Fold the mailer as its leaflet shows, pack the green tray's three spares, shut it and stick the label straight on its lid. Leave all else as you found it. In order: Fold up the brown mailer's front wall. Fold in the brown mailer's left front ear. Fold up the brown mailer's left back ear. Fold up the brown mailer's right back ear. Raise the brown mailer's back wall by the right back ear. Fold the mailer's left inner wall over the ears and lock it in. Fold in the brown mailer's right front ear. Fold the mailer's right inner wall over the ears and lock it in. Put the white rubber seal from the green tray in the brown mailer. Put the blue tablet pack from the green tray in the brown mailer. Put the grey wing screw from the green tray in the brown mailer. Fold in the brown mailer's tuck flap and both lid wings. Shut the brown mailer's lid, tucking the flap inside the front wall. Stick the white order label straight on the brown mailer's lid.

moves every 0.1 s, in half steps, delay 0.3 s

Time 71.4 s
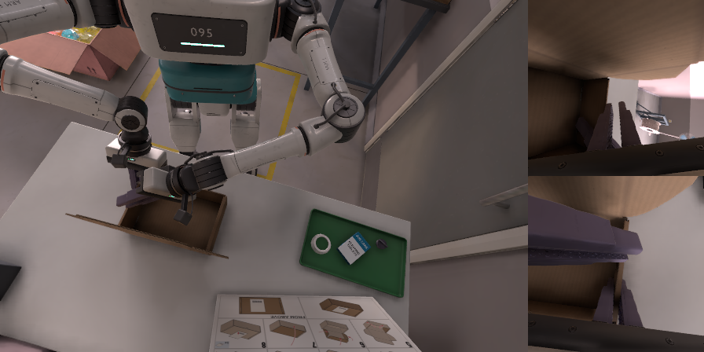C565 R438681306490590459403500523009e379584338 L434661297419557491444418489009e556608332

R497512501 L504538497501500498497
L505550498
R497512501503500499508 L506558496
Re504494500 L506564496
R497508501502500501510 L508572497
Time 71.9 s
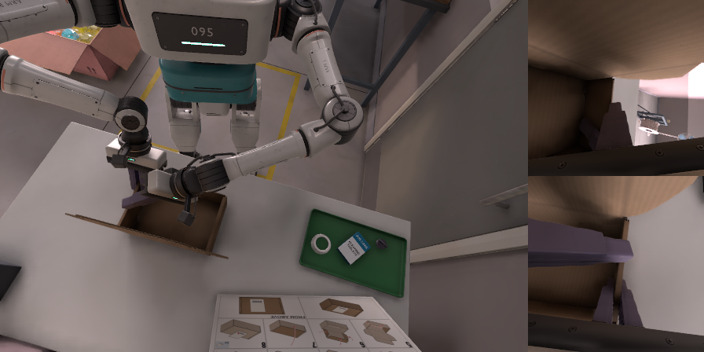C565 R438682306490590458403500523009e378585338 L434663297417555490446417490000e557612333

R497506501502500501506 L509572495503500488500
hold
hold
hold
hold
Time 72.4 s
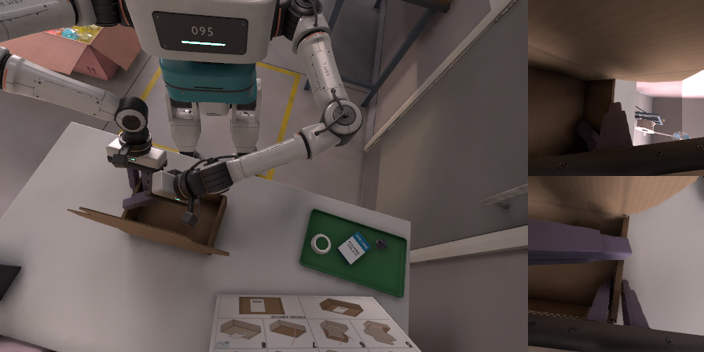C565 R437682307490591459403500523019e379584338 L434664297415551490449414491000e558616334

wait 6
R496508494
R497508492
R497506492
hold
hold
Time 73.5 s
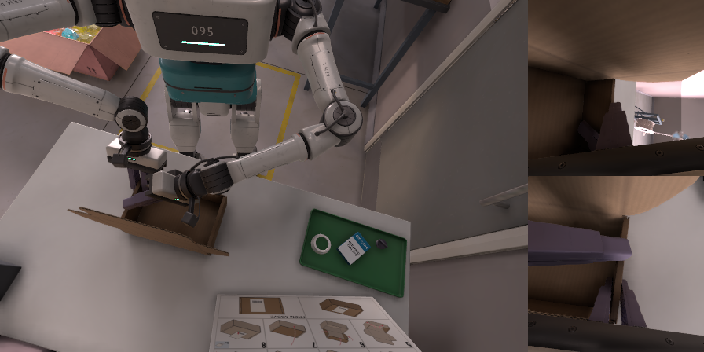C565 R437683307490591459403500523015e379584338 L434664297415551490450414491000e558616334

R497504496502500501515 L508534497
R497500496 L512500499
R500478496 L527478495
R499448497 L549464490499502488500
R502416501 L579456492492506480500
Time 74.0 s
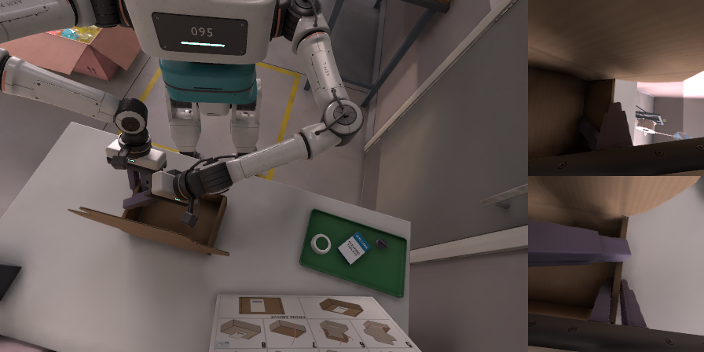C565 R437682306490591460403499523019e379584338 L436663297418556491445417489000e558612333

R499398502500498500500e476446540 L608464492484510464500
R497410507504484502500e469456545 L628478493479516448500
R491432514507468503500e458478546 L637488497474520439500
R486460520511452505500e446500547 L640490499476516440500
R482480527513440506500e443514550 L640486501480512444500
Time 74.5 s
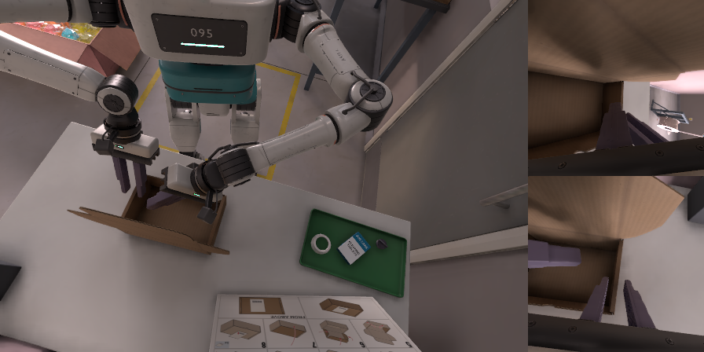C565 R437661307492591459402499518030e373573347 L459654294434574489425433502000e569595338

R482488529512434508500 L638482509490504453500
R479488530512434508500 L637476515495496464500e545454549
R481488531513434506500 L636472521503486475500
R480488532513432506500 L634470527509480482500
R478488532514432509500 L629472527510480485500
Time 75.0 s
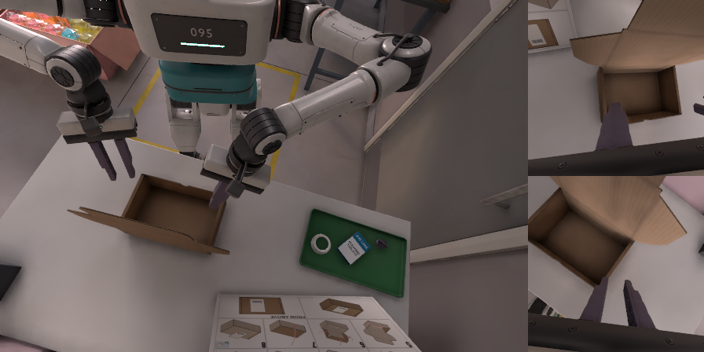C565 R432653314506595469407494463030e358577361 L497649296472594480404475516000e579578349

R478486532514432509500 L627478521510480485531
R478486532512432508500 L624494505509480486500e539504543
R476488531512436508500 L619512484508482488500e528510529
R479490525510448507500 L613532464505484489500e515518510
R487494518509462504500 L608550448505484489500
